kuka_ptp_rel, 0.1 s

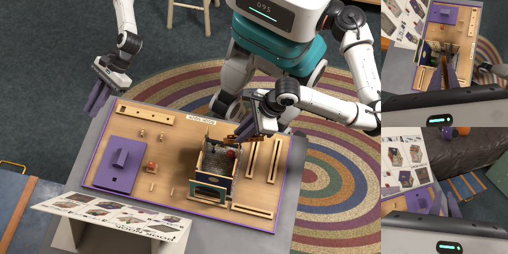R joints 78 49 -73 97 -138 72 60, 674 -296 213, 73 -13 -67, -18 -98 0, 18. L joints 77 47 -57 111 -95 91 10, 488 144 235, 26 -32 -91, -77 -64 1, 17. Torso joints 338. Base. Camera 1112 441 1550, -38 -29 -88, -58 81 -2

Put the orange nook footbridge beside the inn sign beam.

L: PTP_REL {A1 0.47, A2 -2.56, A3 -0.41, A4 -4.29, A5 0.42, A6 -0.18, A7 -5.64}
L: GRIP(0.0)
